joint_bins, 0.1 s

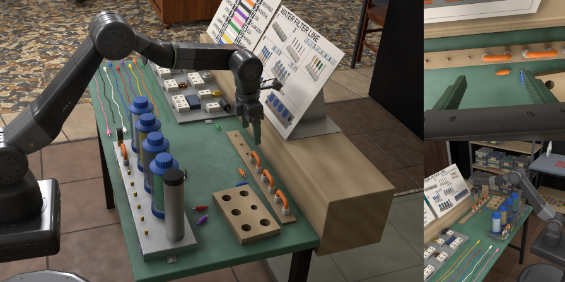R joints -8 53 46 0 72 4, 757 31 141, 14 1 -99, 7 -100 0, 86. Torso joints 395. Base. Camera 330 -1165 957, 21 80 -56, 97 -23 2

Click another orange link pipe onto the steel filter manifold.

129 133 125 128 126 127 199 128 128 128 128
